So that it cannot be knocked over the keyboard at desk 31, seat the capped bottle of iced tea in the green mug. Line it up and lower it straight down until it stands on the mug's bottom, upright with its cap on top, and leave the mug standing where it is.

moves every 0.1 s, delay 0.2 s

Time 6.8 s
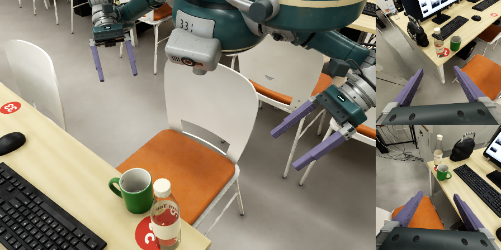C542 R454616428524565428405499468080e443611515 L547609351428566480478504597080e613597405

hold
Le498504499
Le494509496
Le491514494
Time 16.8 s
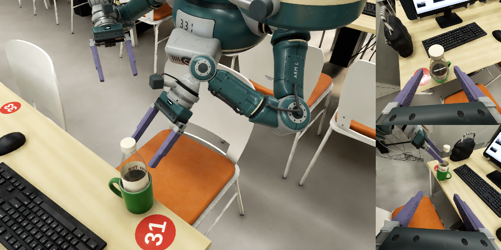C542 R454616428524565428405499468080e443611515 L475627370441571460444500583080e557612381

L516473510e503472484
Le501483492
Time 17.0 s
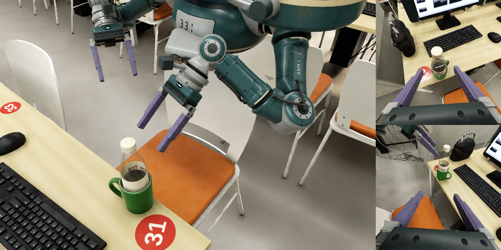C542 R454616428524565428405499468080e443611515 L480619373441570460444500583080e558608378

hold
hold
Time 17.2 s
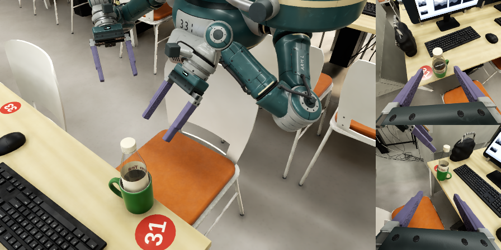C542 R454616428524565428405499468080e443611515 L483614375441570460444500583080e558602375

L500500500
hold
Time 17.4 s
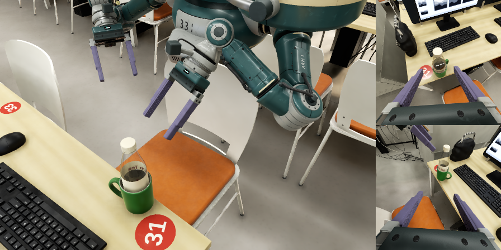C542 R454616428524565428405499468080e443611515 L483614375442571460444500583080e558600374

hold
hold
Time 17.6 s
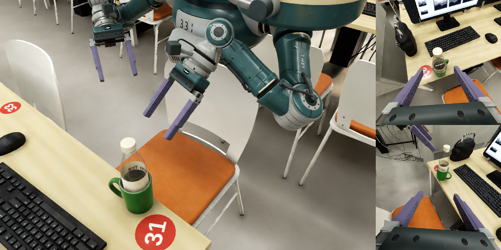C542 R454616428524565428405499468080e443611515 L483614375442571460444500583080e558600374

hold
hold
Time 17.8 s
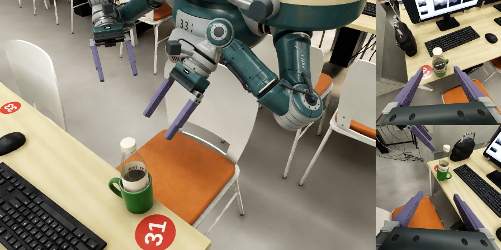C542 R454616428524565428405499468080e443611515 L483614375442571460444500583080e558600374

hold
hold
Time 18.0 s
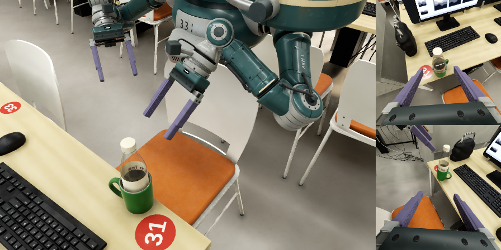C542 R454616428524565428405499468080e443611515 L483614375442571460444500583080e558600374

hold
hold
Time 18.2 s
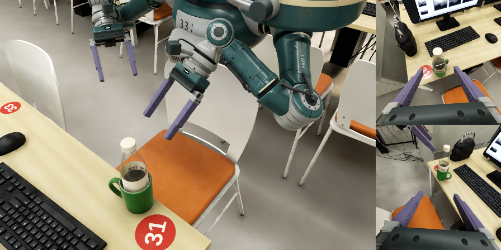C542 R454616428524565428405499468080e443611515 L483614375442571460444500583080e558600374

hold
hold
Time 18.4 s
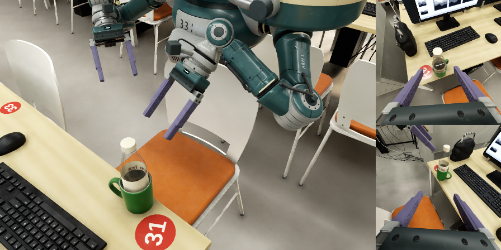C542 R454616428524565428405499468080e443611515 L483614375442571460444500583080e558600374

hold
hold
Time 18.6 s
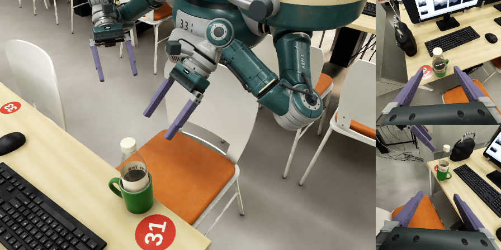C542 R454616428524565428405499468080e443611515 L483614375442571460444500583080e558600374

hold
hold
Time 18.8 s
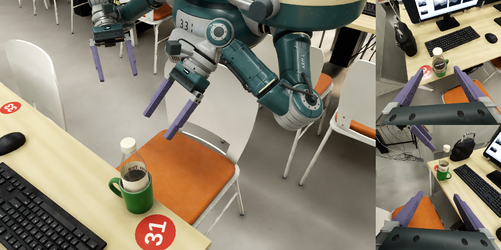C542 R454616428524565428405499468080e443611515 L483614375442571460444500583080e558600374

done
